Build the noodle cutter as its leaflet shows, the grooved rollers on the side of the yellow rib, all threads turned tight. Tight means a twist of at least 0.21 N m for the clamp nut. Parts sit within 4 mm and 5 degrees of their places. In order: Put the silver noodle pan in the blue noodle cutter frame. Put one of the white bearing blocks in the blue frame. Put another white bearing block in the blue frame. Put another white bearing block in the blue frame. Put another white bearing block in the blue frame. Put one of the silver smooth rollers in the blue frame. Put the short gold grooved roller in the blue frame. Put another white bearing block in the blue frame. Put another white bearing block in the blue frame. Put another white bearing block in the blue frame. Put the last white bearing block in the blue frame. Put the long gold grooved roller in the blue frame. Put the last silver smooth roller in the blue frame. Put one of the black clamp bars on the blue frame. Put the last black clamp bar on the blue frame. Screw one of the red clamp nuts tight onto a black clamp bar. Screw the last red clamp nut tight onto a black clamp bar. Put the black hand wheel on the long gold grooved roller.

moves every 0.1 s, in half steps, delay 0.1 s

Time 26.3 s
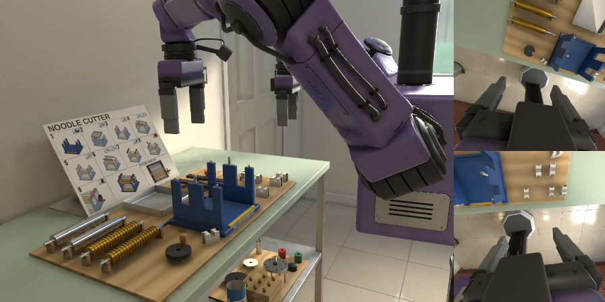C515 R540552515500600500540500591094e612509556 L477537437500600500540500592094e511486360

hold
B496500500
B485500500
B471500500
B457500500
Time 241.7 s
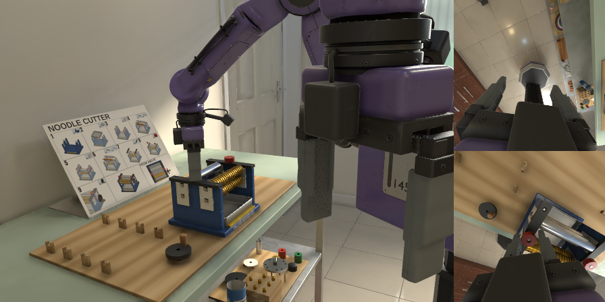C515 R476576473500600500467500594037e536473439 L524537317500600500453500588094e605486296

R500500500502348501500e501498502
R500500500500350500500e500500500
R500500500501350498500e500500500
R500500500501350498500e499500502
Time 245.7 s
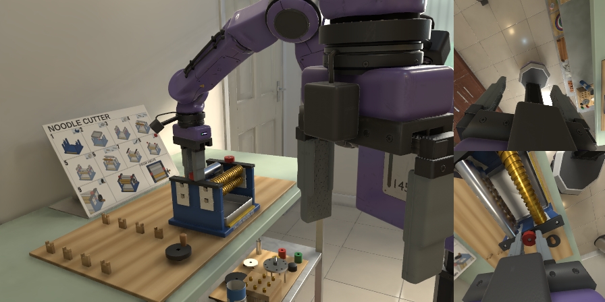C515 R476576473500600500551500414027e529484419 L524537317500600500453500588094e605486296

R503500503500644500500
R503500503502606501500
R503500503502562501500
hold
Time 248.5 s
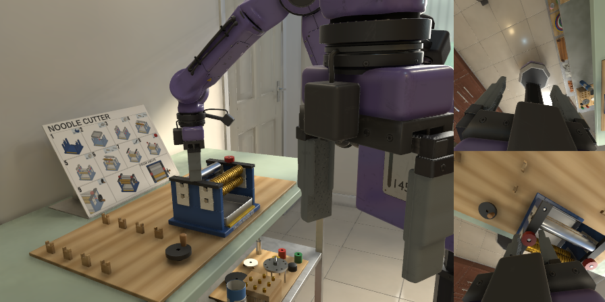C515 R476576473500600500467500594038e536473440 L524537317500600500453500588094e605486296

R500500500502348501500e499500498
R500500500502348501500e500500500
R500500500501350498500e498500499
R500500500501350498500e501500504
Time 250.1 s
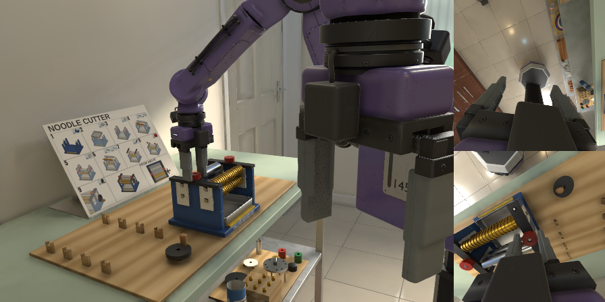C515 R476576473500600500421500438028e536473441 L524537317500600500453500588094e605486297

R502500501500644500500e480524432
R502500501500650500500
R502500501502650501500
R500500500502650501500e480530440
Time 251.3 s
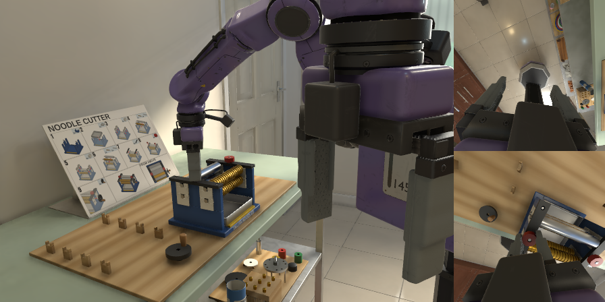C515 R476576473500600500516500599028e529484420 L524537317500600500453500588094e605486297

R499500504502650501500
R499500504502650501500e501498504
R499500504502650501500
R499500504502652501500e501498502
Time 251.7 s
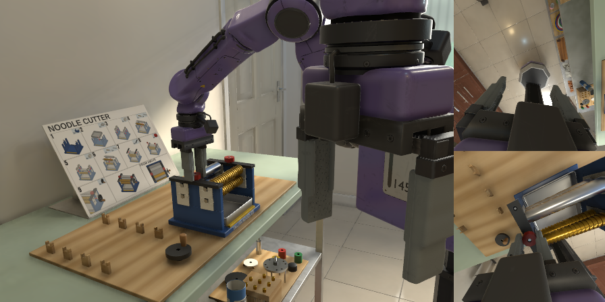C515 R476576473500600500583500556028e529484420 L524537317500600500453500588094e605486296

R499500504502652501500
R501500504499652502500e501496502
R501500502499650502500
R501500502499650502500e501496502
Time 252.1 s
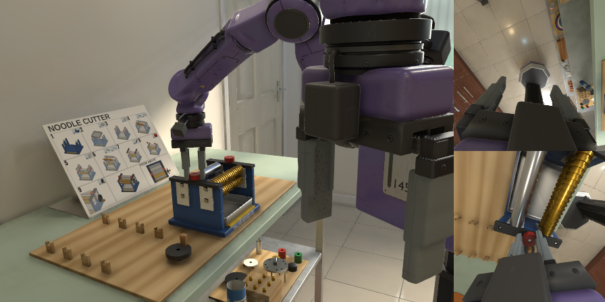C515 R476577473500600500598500478027e529484419 L524537317500600500453500588094e605486296

R499500502499650502500
R499500502501650502500e503496505
R499500502501652502500
R499500502501652502500
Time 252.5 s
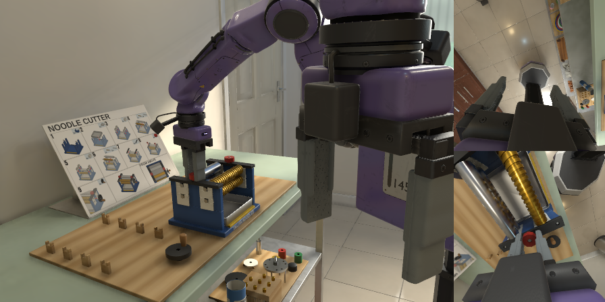C515 R476577473500600500551500414027e529484419 L524537317500600500453500588094e605486296

R499500502502644501500
R499500502502606501500
hold
hold
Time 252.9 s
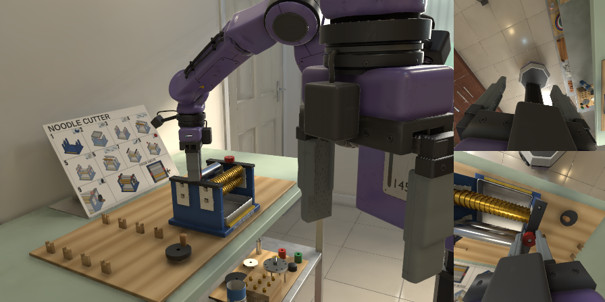C515 R476577473500600500483500401027e528486418 L524537317500600500453500588094e605486296

hold
hold
hold
R499500502502454501511
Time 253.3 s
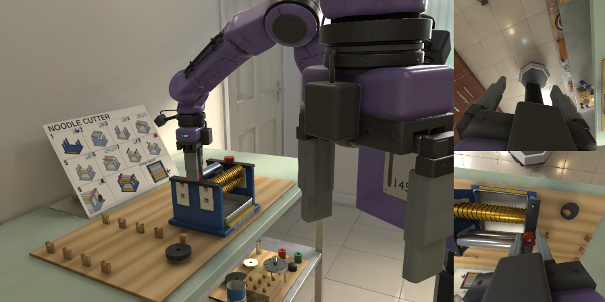C515 R476577473500600500476500403027e528486417 L524537317500600500453500588094e605486296

R499500502502410501500e507488510
R501500502502372501500
R502500501500358500500
R502500501500352500500e512476531
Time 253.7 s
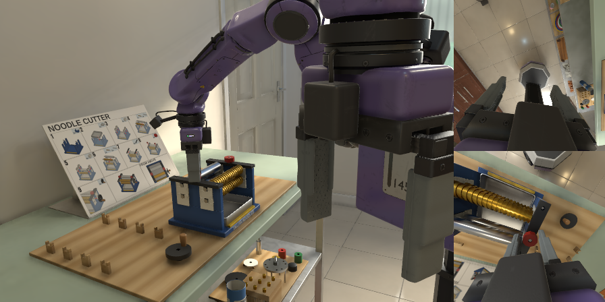C515 R476577473500600500512500401038e529485419 L524537317500600500453500588094e605486296

R500500500500350500500
R500500500500348500500
R500500500501348498500
R500498500501350498500
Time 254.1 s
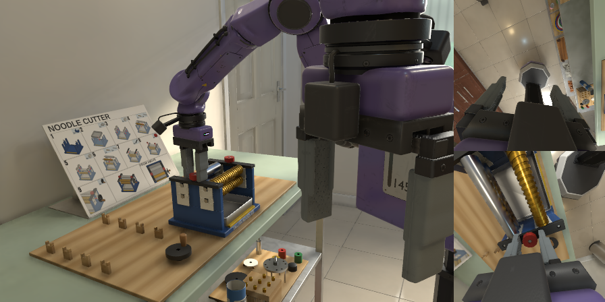C515 R476577473500600500586500448038e531479426 L524537317500600500453500588094e605486296

R500498500500350500500e517474549
R500498500500350500500
R500500500500350500500
R500500500500350500500e519478557
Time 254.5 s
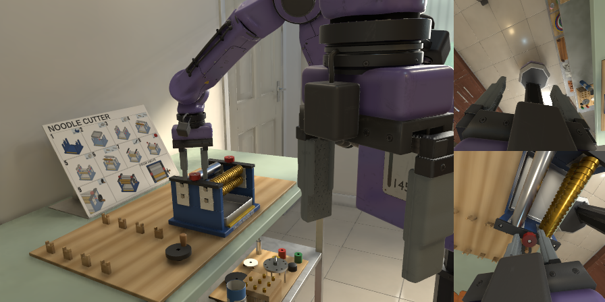C515 R476577473500600500596500527038e534475434 L524537317500600500453500588094e605486296

R500500500500350500500e511486541
R500500500500350500500e508492523
R500500500501348498500e503496511
R501500498501348498500e501500502
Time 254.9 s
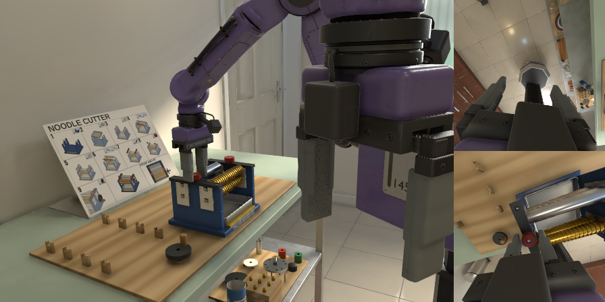C515 R476577473500600500546500589038e536473440 L524537317500600500453500588094e605486296

R498498499500350500500e499500498
R500500500500350500500e500500500
R500500500500350500500e500500500
R500500500500350500500e503498505
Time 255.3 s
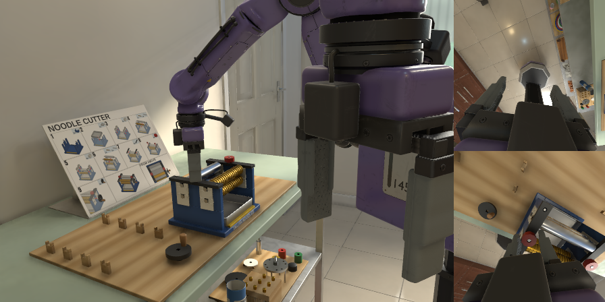C515 R476577473500600500477500597038e536473440 L524537317500600500453500588094e605486296

R500500500500350500500e501498502
R500498500500350500500e500500500
R500500500502348501500e502500501
R500500500502348501500e501500502
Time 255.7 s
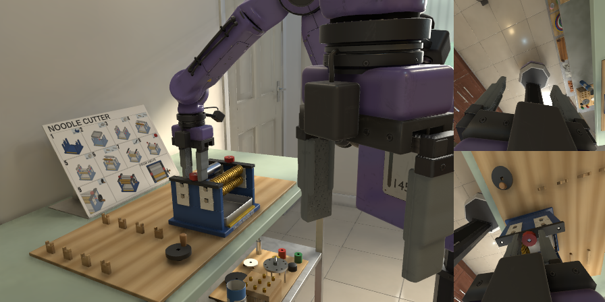C515 R476577473500600500409500541038e536473440 L524537317500600500453500588094e605486296

R500500500502348501500e501500502
R502500501501350498500e505494518
R500500500501358498500
R500500500500396500500
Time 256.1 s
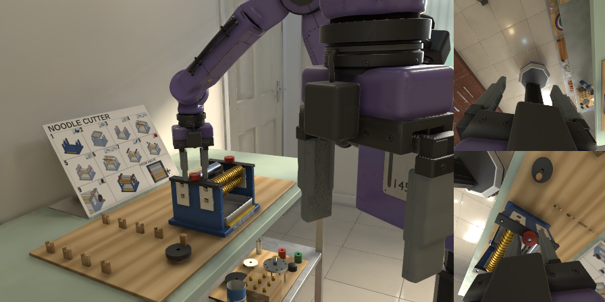C515 R476577473500600500408500461038e537472443 L524537317500600500453500588094e605486296

R500500500500438500500
hold
hold
hold
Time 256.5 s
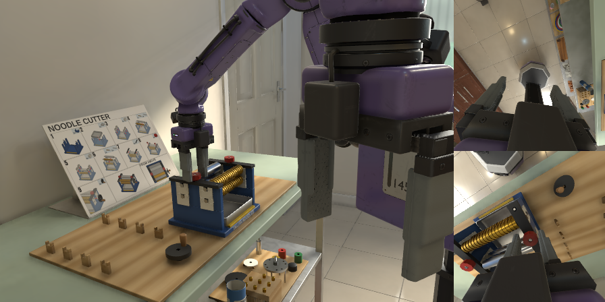C515 R476577473500600500428500431038e538471446 L524537317500600500453500588094e605486296

hold
R500500500500546500462e492506471
R499500502500592500500
R501500502500628500500e480520432
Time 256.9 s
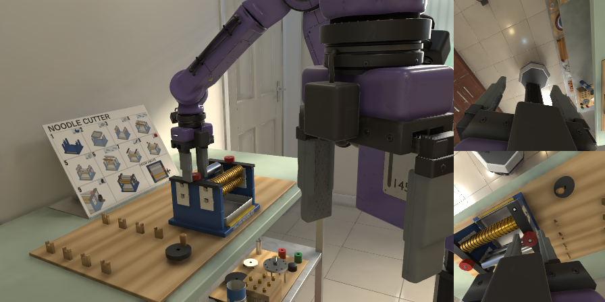C515 R476577473500600500421500438028e537472443 L524537317500600500453500588094e605486296

R501500502500644500500
R501500502500650500500
R501500502502652501500e480528432
R501500502502652501500
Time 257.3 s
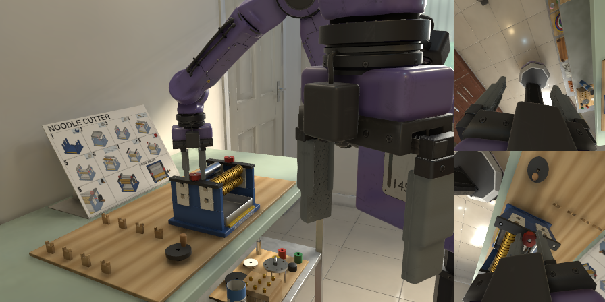C515 R476577473500600500400500509028e534476434 L524537317500600500453500588094e605486297

R501500502502652501500e480532438
R501500502502652501500
R501500502502652501500e481532449
R501500502502652501500
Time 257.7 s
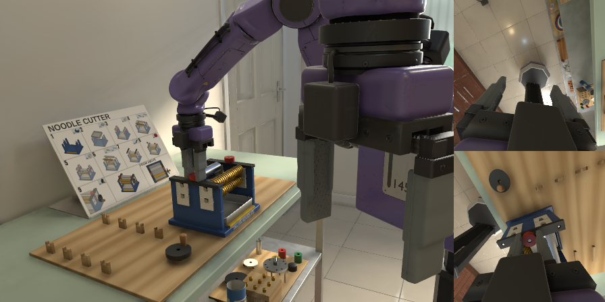C515 R476577473500600500438500579028e531480425 L523537317500600500453500588094e605486297

R501500502502652501500e484532456
R501500502502652501500e489522472
R501500502502652501500
R501500502502652501500e498506493
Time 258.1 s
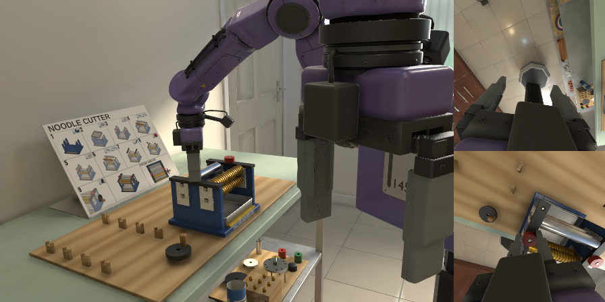C515 R476577473500600500515500599028e529484420 L524537317500600500453500588094e605486297

R501500502502652501500
R501500502502652501500e500500500
R501500502500652500500
R501500502500650500500e497504495
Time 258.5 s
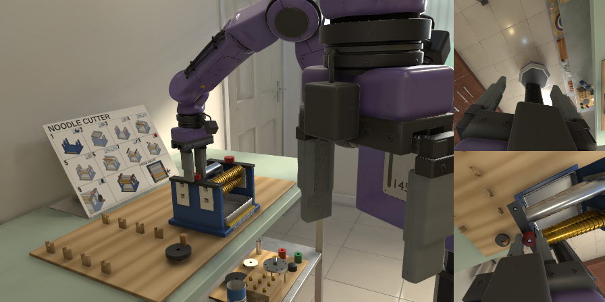C515 R476577473500600500577500564028e529484420 L524537317500600500453500588094e605486296

R501500502500650500500e499502498
R501500502500650500500
R501500502500652500500e501498502
R501500502500652500500
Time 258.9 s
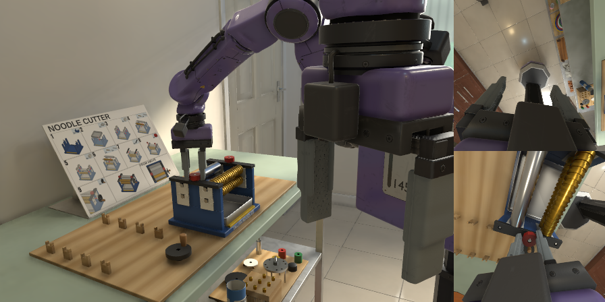C515 R476577473500600500598500479028e529485419 L524537317500600500453500588094e605486296

R501500502500652500500e503496505
R501500502500652500500
R501500502500652500500
R501500502500650500500
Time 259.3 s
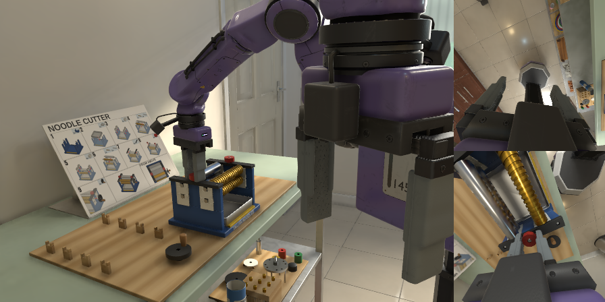C515 R476577473500600500559500420028e529485419 L524537317500600500453500588094e605486296

R501500502500644500500
R501500502502606501500
hold
hold
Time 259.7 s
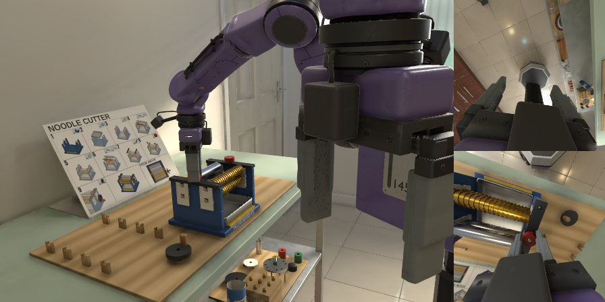C515 R476577473500600500483500401028e528487417 L524537317500600500453500588094e605486297

hold
hold
hold
R501500502500456500510e500498500
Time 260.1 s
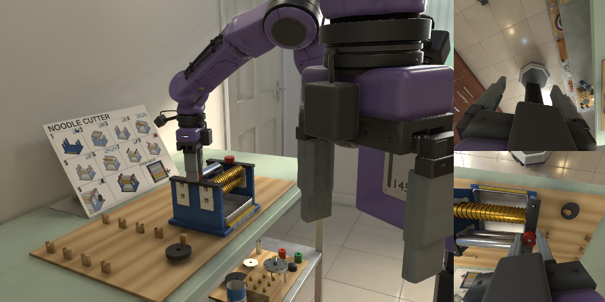C515 R476577473500600500476500403028e527487417 L524537317500600500453500588094e605486297

R501500502500410500500e507482519
R501500502500372500500e516466538
R500500500502356501500
R500498500500352500500
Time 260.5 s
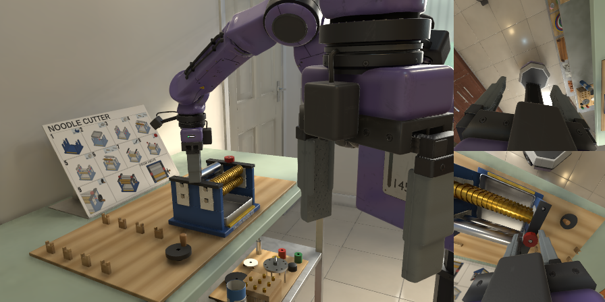C515 R476577473500600500522500402038e529483421 L524537317500600500453500588094e605486297

R500498500500350500500
R500498500500350500500
R498500499500350500500e513478535
R498500499500350500500
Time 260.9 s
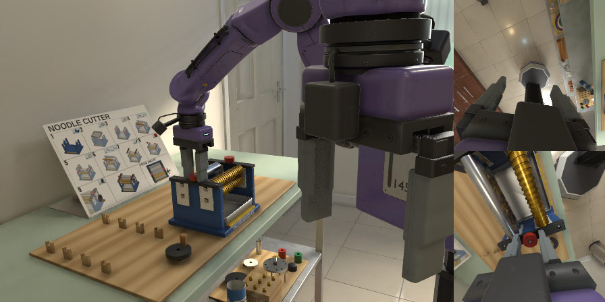C515 R476577473500600500586500448038e532478428 L524537317500600500453500588094e605486297

R500500500500350500500
R500500500500350500500
R500500500500350500500
R500498500500348500500e518478553
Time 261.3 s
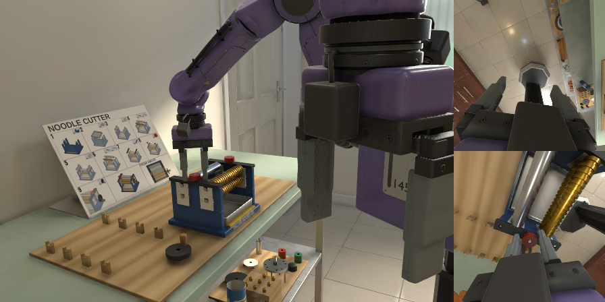C515 R476577473500600500596500527038e534475436 L524537317500600500453500588094e605486297

R500498500500348500500e510488530
R501498498500348500500e506494516
R501500498502350501500e501498504
R500500500502350501500e500500500
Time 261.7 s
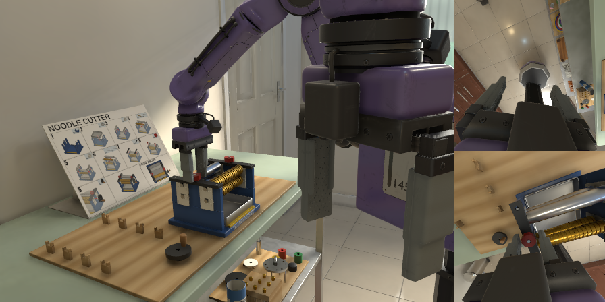C515 R476577473500600500554500584038e536473440 L524537317500600500453500588094e605486296

R500500500502350501500e501500502
R500500500501350498500e499500502
R500500500501350498500e499500502
R500500500501350498500e499500502
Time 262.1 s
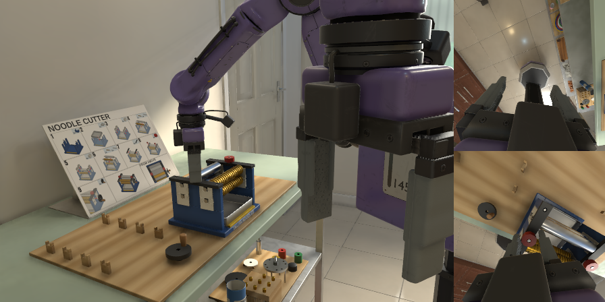C515 R476577473500600500467500594038e536473440 L524537317500600500453500588094e605486296

R500500500500350500500e499500502
R500500500500350500500e500500500
R500500500500350500500e501500498
R500500500500348500500e502500501
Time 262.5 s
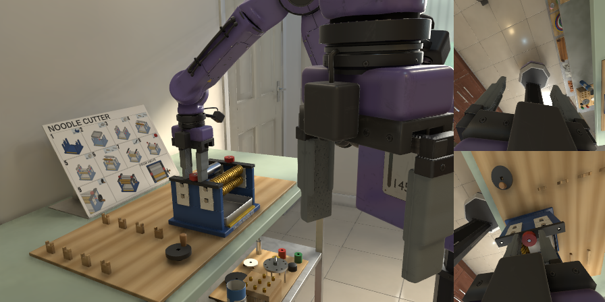C515 R476577473500600500413500550038e536473441 L524537317500600500453500588094e605486296

R500500500500348500500e502500501
R500500500500348500500e505496512
R500500500500358500500
R500500500500396500500
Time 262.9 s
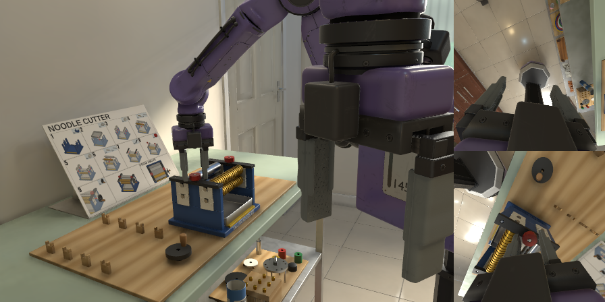C515 R476577473500600500408500461038e536473442 L524537317500600500453500588094e605486297

R500498500500438500500
hold
hold
hold
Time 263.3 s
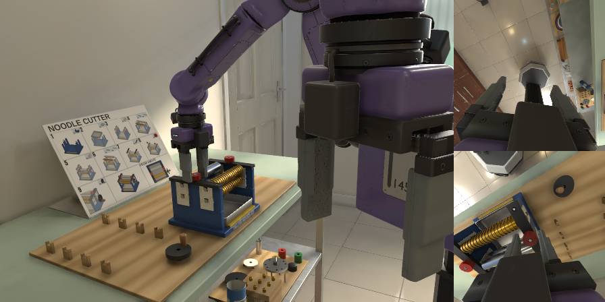C515 R476577473500600500428500431038e537472446 L524537317500600500453500588094e605486297

hold
R502500501500544500462
R502502501500588500500e485512450
R502502501500624500500
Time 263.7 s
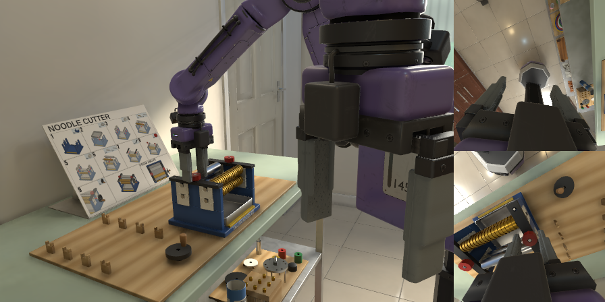C515 R476577473500600500422500438029e537472443 L524537317500600500453500588094e605486296

R502502501502638501500
R502502501502644501500e478526431
R502502501500646500500
R502502501500646500500e478530438
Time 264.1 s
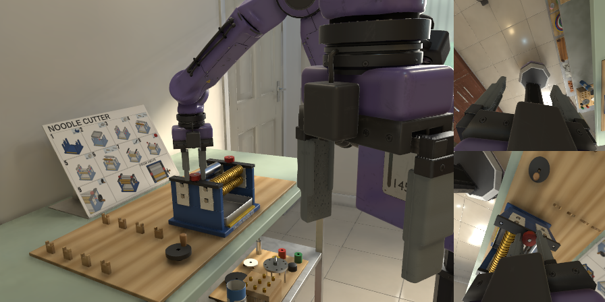C515 R476577473500600500400500496029e535475436 L524537317500600500453500588094e605486296

R500502500500646500500
R499502502500646500500
R499502502500646500500e483532451
R499502502500646500500
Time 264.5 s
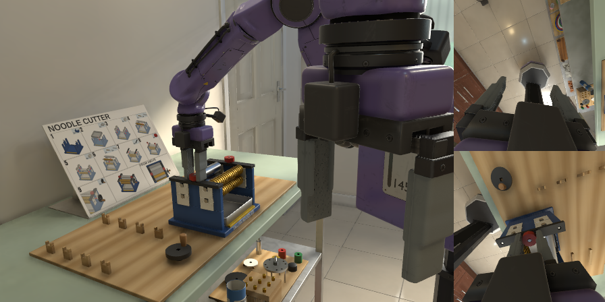C515 R476577473500600500426500568029e532479427 L524537317500600500453500588094e605486296

R499502502500646500500
R499502502500646500500
R499502502500646500500e491514481
R499502502500646500500
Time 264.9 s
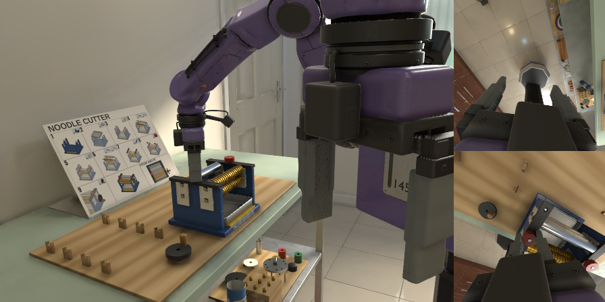C515 R476577473500600500505500600029e529484420 L524537317500600500453500588094e605486297

R499502502500646500500e495504494
R499502502500646500500
R499502504500646500500e501498504
R499502504500646500500
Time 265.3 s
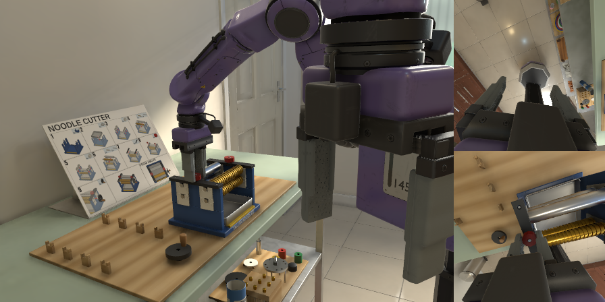C515 R476577473500600500574500567029e529484419 L524537317500600500453500588094e605486296

R499502504500642500500e502496507
R501502504500624500500
R501502504500604500500
R501502504500588500500
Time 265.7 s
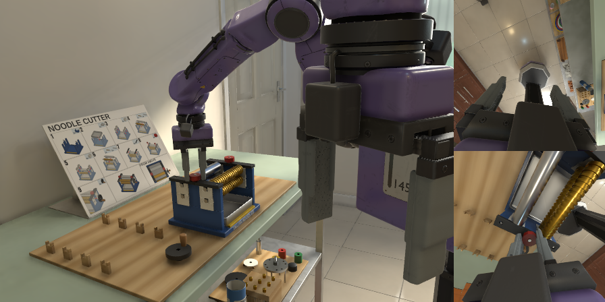C515 R476577473500600500600500500029e529484420 L524537317500600500453500588094e605486297

R501502504500576500500e499502498
R501502504500554500500
R501502504500532500500
hold
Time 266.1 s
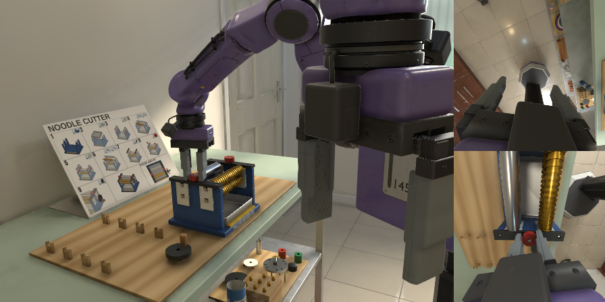C515 R476577473500600500593500464029e528485419 L524537317500600500453500588094e605486297

hold
hold
hold
R501502504500524500500
